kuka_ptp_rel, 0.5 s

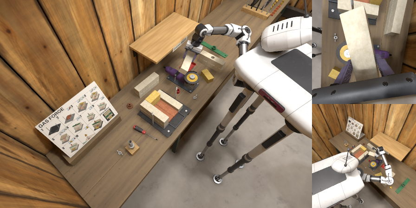R joints 44 101 -65 121 -65 89 -47, 594 176 290, 1 27 -96, 77 61 18, 58. Torso joints 653. Base. Camera -152 871 1252, 47 -26 -85, -50 -86 -1

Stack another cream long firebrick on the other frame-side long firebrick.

PTP_REL {A1 -19.73, A2 4.92, A3 -4.83, A4 -7.43, A5 1.61, A6 3.30, A7 -6.88}
GRIP(43.7)
